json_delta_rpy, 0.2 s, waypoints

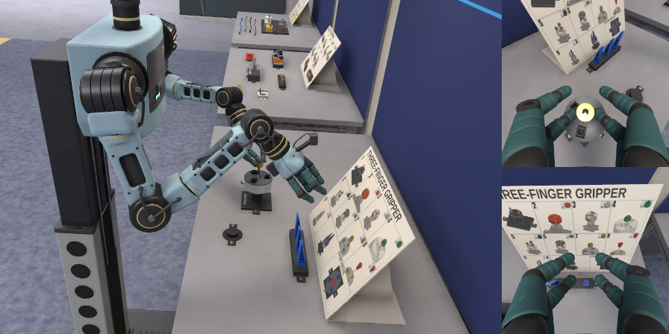R 519 -151 260, 69 0 -73, 0 -100 0, 28, tips 19 -22 131, 19 22 131, -19 22 131, -19 -22 131. L 399 153 170, 51 -52 -68, -71 -70 0, 38, tips 19 27 131, 19 -27 131, -19 -19 131, -19 19 131. Base. Camera 341 -1059 837, 2 87 -50, 100 1 6

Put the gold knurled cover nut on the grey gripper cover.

{"right": {"position": {"x": -0.1, "y": -0.1, "z": 0.1}, "index": {"index_x": 0.0, "index_y": 0.7, "index_z": -0.7}, "middle": {"middle_x": 0.0, "middle_y": 0.7, "middle_z": -0.8}, "ring": {"ring_x": 0.0, "ring_y": 0.1, "ring_z": 0.1}}, "left": {"position": {"x": -0.3, "y": 0.4, "z": -2.1}, "grip": 0.33, "middle": {"middle_x": 0.0, "middle_y": 12.9, "middle_z": -4.8}, "ring": {"ring_x": 0.0, "ring_y": -12.8, "ring_z": -4.5}}, "base": {"forward": 0.1, "left": -0.1, "turn_left": 0.0}}
